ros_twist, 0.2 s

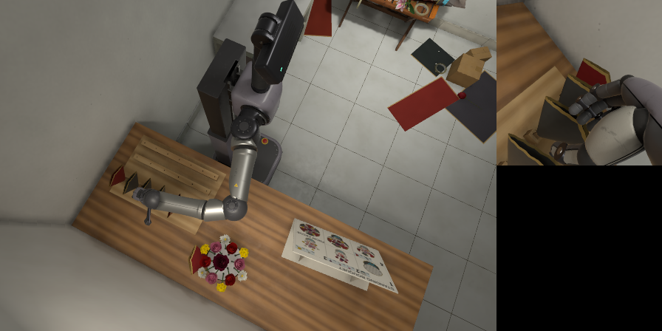R -208 -548 214, 2 -2 -100, -100 -6 -2, 33, tips 13 17 104, 18 62 105, 3 61 105, -10 62 102. Base. Camera 231 -488 1427, -9 21 -97, 90 44 1

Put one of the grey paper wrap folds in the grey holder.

twist: {linear: {x: -0.122, y: 0.055, z: -0.051}, angular: {x: -0.03, y: 0.03, z: -0.09}}
gripper: {position: 0.033}
thumb: {thumb_x: 0.000, thumb_y: 0.000, thumb_z: 0.000}
index: {index_x: 0.000, index_y: 0.000, index_z: 0.000}
middle: {middle_x: 0.000, middle_y: 0.000, middle_z: 0.000}
ring: {ring_x: 0.000, ring_y: 0.000, ring_z: 0.000}
cmd_vel: {linear: {x: 0.000, y: 0.000}, angular: {z: 0.00}}
